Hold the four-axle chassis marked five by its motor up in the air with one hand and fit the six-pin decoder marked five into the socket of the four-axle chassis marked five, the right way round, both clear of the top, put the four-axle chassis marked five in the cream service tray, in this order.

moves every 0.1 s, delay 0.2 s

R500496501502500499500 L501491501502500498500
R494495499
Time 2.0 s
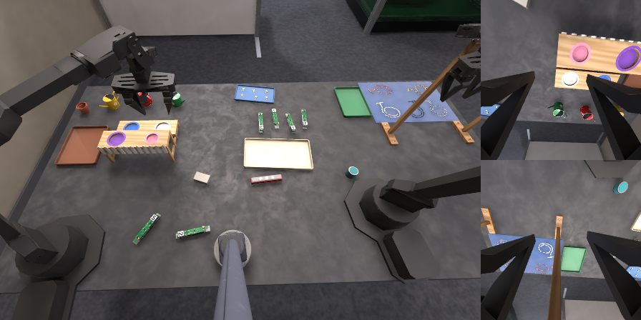C558 R640603355500600499401499489066 L436617358499600498401498489066

R485494496
R467493493 L500491501
R447492491
R430495493503498499500
R420500498503497500500
R417507512505496501500
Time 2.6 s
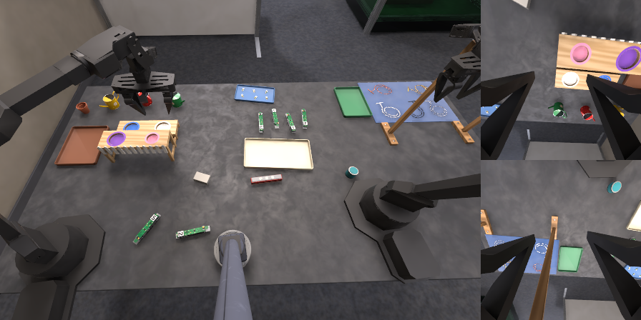C558 R630602353500600500400500491066 L437617358499600498401499489066

R418513530506495501500
R422517545507495502500
R426520552507495502500
R430518556509495502500
R432516557510495502500 L500491501
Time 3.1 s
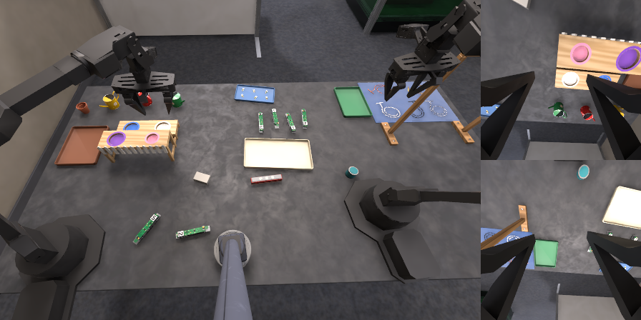C558 R599607362499600504401500487066 L437617358499600498401499489066

R432515556510494502500
R432515555510495502500
R430514554510495503500
R429514554511495503500
R429513555511495503500
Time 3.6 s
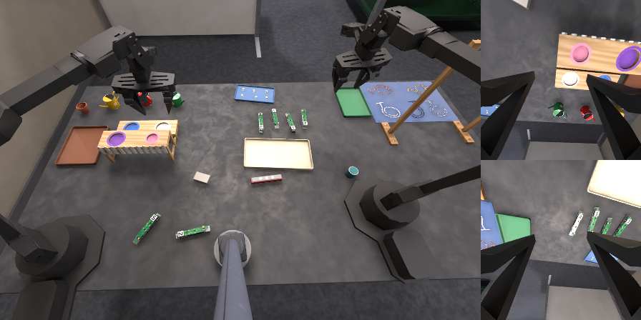C558 R574616383497599514402500480066 L437617358499600498401499489066

R430513557511495503500
R430514557510495503500
R430516557510495503500
R429516556510495502500
R429516556510496502500
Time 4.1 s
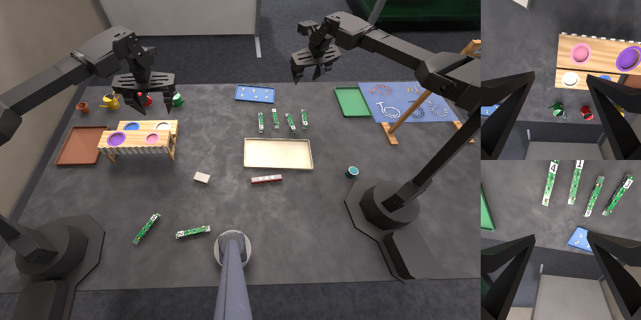C558 R548625404494597524403500474066 L437617358499600498401499489066

R435520552510496502500
R445529547509497503500
R459536539
R472538533
R482531526
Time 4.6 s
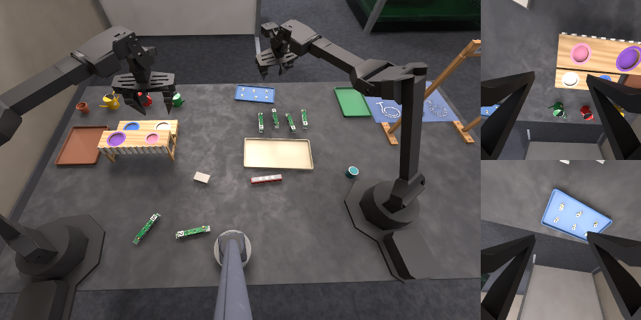C558 R524638424492594532405502469066 L437617358499600498401499489066

R488520520
R493507515
hold
R498490508
hold
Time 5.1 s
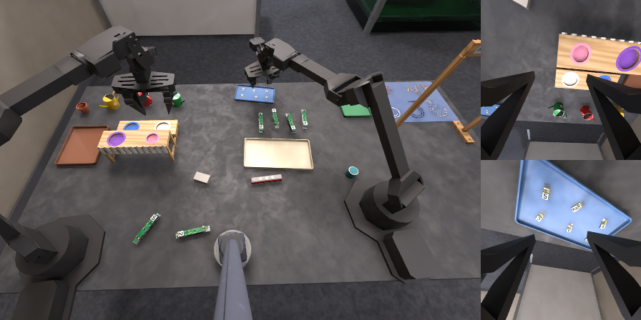C558 R518653431491594533405502468066 L437617358499600498401499489066

hold
R503486504501506502460
R507485501497511503500
R514489495491521502500
R519494490487528502500
R521505488486528500500
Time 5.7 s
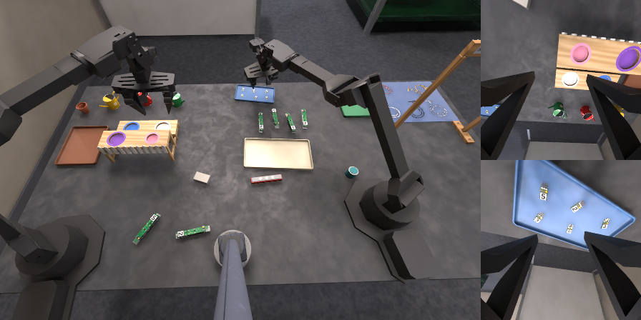C558 R519653430493595531403501474050 L437617358499600498401499489066

R518512489489522499500
R512512494493513500500
R506507499
R503503501
hold
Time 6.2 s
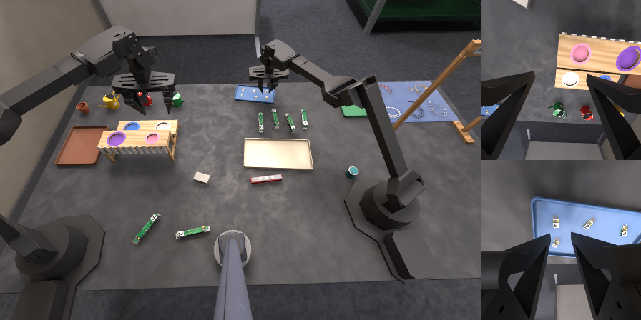C558 R526659425501599515400500504026 L437617358499600498401499489066

hold
hold
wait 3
R501495503502501501492
R502496504
R502497504502502500500
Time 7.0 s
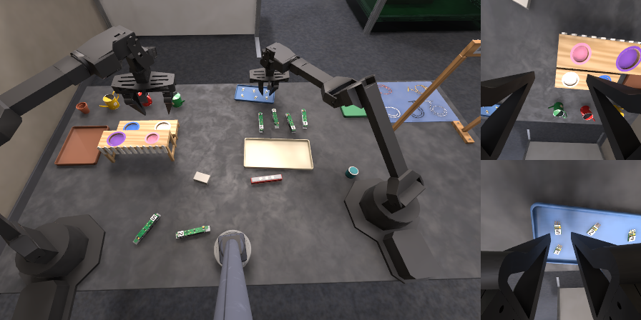C558 R526660425501599514400500504026 L437617358499600498401499489066

R502497504
R502498503
R502498503501501500500
hold
hold
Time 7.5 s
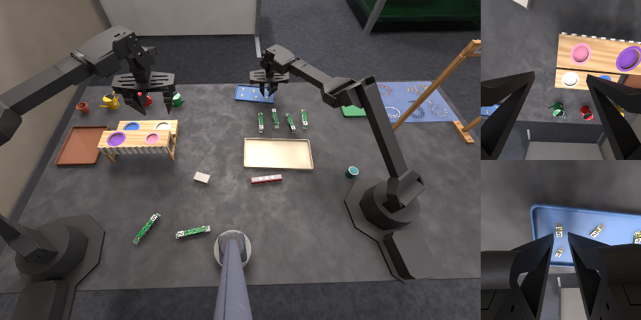C558 R526662425502599515400501505018 L436617358499600498401499489066

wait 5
R501493504502501501482
hold
hold
hold
hold
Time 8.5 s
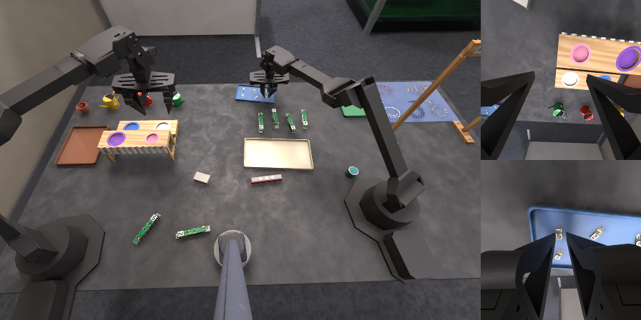C558 R526663425502599514400501505008 L436617358499600498401499489066

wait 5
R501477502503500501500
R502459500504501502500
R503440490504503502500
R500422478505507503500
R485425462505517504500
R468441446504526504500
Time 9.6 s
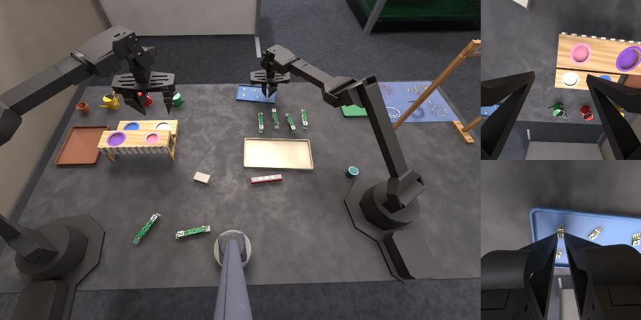C558 R528658423503599514400502507008 L436617358499600498401499489066

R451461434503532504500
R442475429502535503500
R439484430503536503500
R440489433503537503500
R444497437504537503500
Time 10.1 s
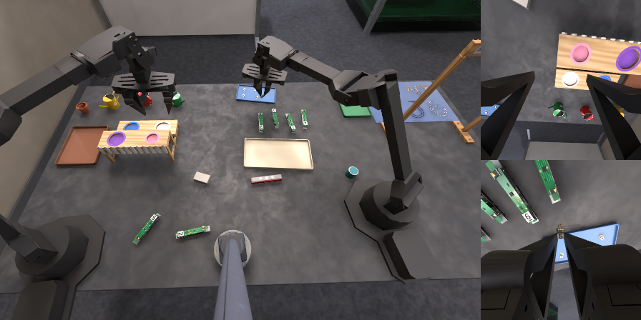C558 R515646402507599513412500547008 L436617358499600498401499489066

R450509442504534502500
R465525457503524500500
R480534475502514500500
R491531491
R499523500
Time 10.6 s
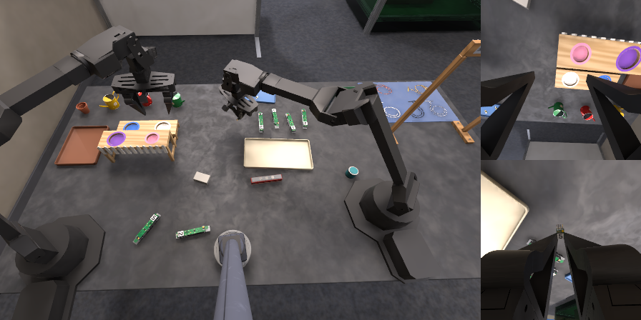C558 R496652378513599511442498581008 L436617358499600498401499489066

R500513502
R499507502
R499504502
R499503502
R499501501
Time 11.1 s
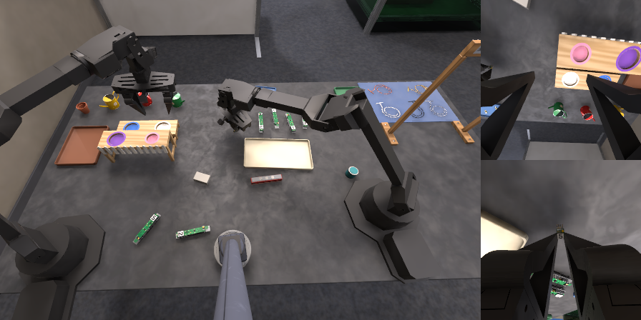C558 R495661377513598511444498583008 L436617358499600498401499489066

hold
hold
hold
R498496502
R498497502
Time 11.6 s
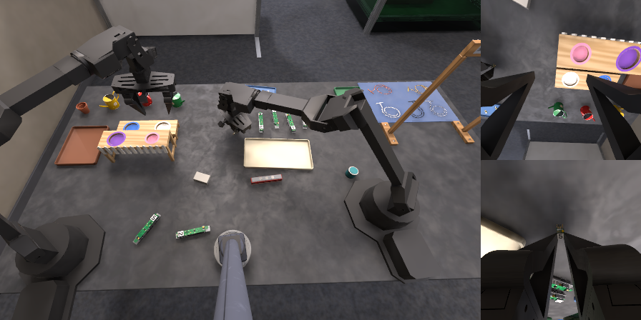C558 R495663377514598511445498583008 L436617358499600498401499489066

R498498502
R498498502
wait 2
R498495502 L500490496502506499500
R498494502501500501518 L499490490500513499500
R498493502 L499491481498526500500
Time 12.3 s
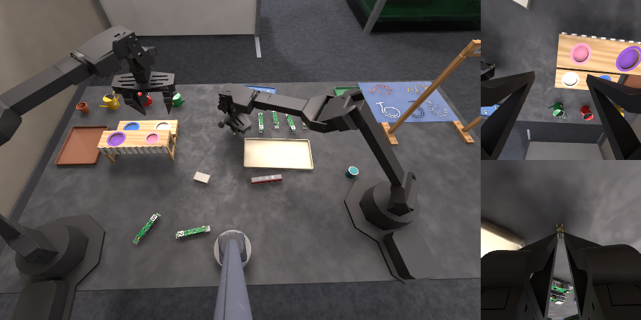C558 R495664377514598511444498583008 L436617358499600498401499489066

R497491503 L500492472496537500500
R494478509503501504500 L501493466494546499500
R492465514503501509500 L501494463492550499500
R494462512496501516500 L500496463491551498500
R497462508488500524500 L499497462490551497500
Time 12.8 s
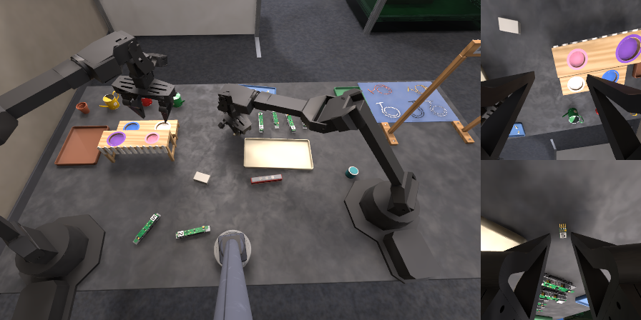C558 R495663377514598511445499583026 L436619349494599491408498538066

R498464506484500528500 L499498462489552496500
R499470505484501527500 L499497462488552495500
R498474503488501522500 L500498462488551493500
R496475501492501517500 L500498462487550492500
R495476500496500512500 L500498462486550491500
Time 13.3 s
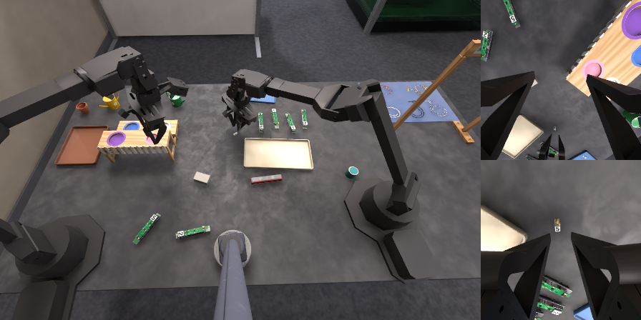C558 R495659378489599492445500583026 L435622337487597480450511586066

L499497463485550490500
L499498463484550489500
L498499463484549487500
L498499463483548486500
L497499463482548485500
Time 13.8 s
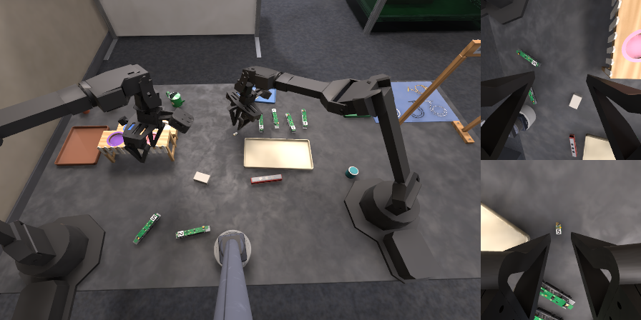C558 R495658377480597485445502583026 L434624323480593470519534592066

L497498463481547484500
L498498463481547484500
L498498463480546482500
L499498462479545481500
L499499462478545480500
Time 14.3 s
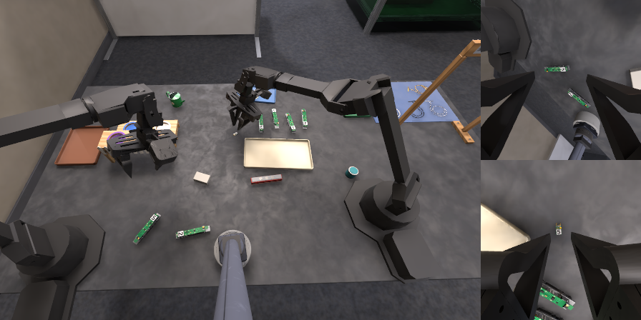C558 R495658377480597485445502583026 L433627310474588460576545548066

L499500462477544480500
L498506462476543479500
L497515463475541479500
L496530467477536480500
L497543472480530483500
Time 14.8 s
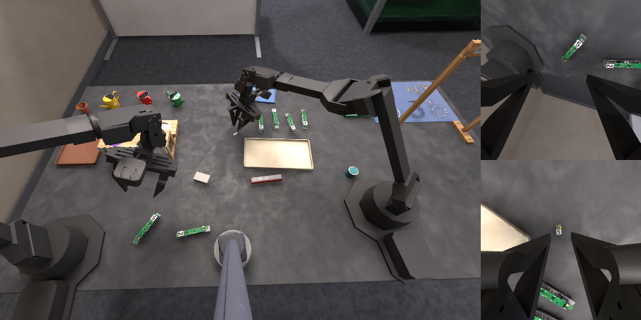C558 R495658377480597485445502583026 L432630295467579449594522473066

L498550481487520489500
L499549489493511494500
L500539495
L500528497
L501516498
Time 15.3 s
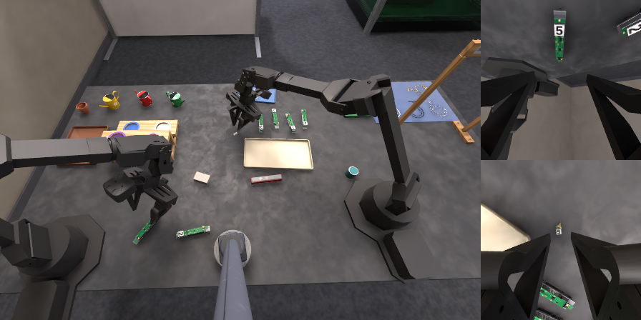C558 R495658377480597485445502583026 L431646288463575445584502446066

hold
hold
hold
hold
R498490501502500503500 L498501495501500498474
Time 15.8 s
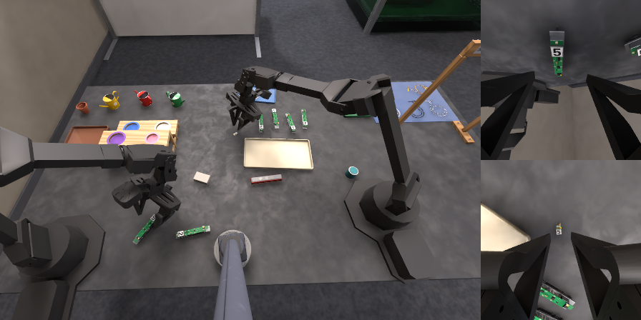C558 R495658377480597485445502583026 L431652288463575445584501446066

R498499498500500502500 L496505492502499498500
R497505496 L493516489502498499500
R496507494 L492524488501499499500
R495508493500499502500 L494524490
R494506493 L497520493
L499511495
